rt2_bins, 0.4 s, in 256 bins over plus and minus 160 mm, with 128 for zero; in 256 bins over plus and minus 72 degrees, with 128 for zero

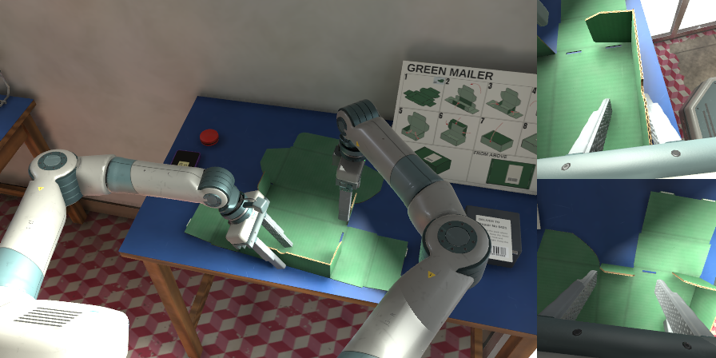R 723 -196 95, -1 1 -100, -100 2 1, 96. L 576 -72 18, 4 -53 -84, -100 -2 -4, 50. Base. Camera -36 -312 1080, 59 25 -76, 32 -94 -6

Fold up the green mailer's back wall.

0 119 128 115 128 128 128 73 128 128 128 127 128 127 157 128 128 128
